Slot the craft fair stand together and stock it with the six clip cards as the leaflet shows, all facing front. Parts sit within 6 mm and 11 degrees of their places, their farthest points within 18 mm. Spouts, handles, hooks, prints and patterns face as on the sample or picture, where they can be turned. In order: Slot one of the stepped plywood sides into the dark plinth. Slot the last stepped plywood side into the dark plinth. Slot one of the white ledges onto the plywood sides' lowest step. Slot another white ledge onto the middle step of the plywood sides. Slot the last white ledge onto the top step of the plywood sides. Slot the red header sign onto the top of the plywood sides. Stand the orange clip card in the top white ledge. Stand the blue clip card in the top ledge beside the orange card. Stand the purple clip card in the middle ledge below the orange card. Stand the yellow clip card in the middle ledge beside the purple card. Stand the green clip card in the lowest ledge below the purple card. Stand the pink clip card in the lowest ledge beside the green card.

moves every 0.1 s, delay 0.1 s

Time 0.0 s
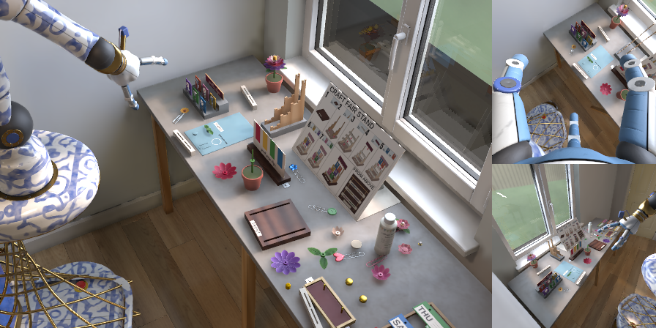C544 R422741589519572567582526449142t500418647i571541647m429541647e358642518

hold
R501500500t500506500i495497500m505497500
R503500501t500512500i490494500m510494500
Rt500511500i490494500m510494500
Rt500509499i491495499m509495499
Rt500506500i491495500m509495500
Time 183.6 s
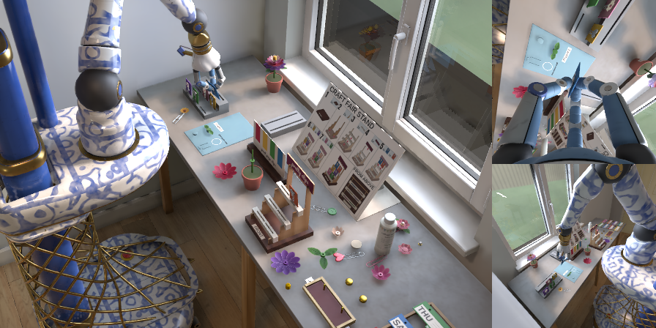C544 R470786642519597513585477547004t500488647i509505645m495506644e414664609

R520471459504500496500m501495499
R520475458503501496500
R521478457502501496500
R523482455500501496500i500499500
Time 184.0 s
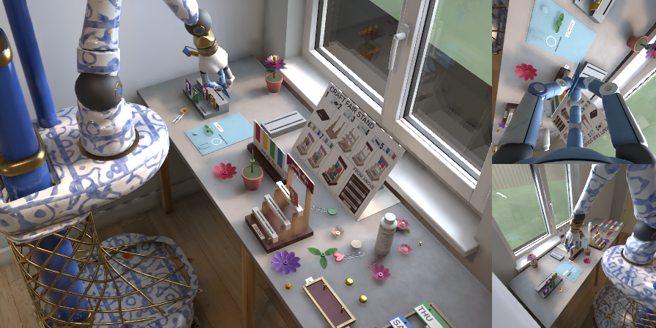C544 R479773624525595520584469545004t500488647i509505646m495506645e418652591

R523487453499501497500t499506497
R523491453498501497500m501494498
R524495452497502497500
R524498452495502497500
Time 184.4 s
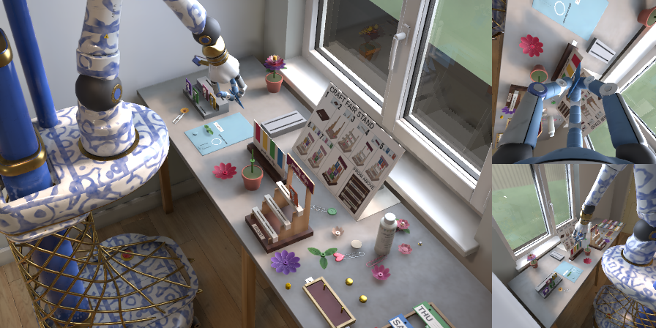C544 R490768601530594518583465544004t500488647i509505646m495506645e422646575

R524500452495502498500
R524501452495502498500
R524501452495502498500e515503497
R524503452495502499500
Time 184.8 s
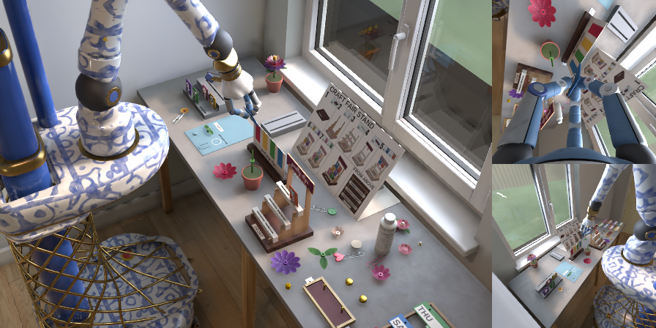C544 R500768582533594511583465544004t500488647i509505646m495505645e426647572

R524505452495502500500
R524508452495502501500
R523511453496501502500
R523515454497501505500
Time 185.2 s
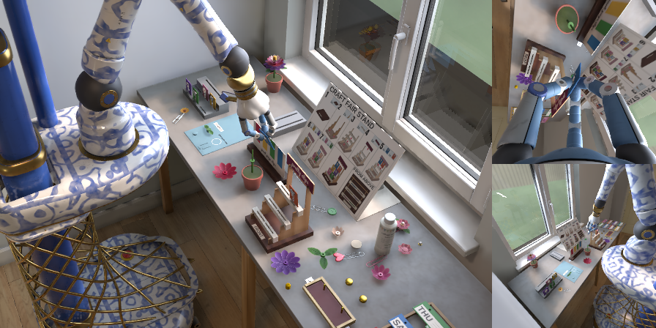C544 R510770561532595504584469545004t500488647i509505646m495505645e436649570

R523519456497501507500
R521524464498501508500e542527501
R517528473499501508500
R511527485
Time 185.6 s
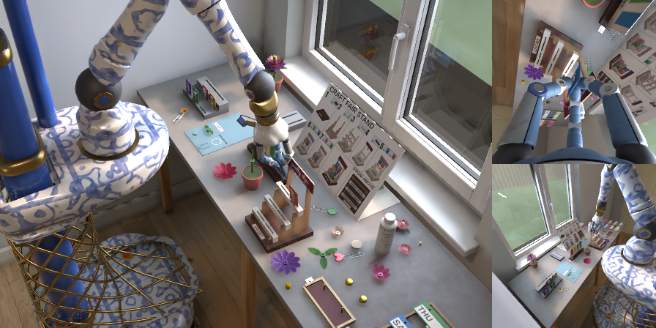C544 R519780544522598501587480545004t500488647i509505646m495505645e453658568

R505521495
R501511501
hold
R500500500500500500500
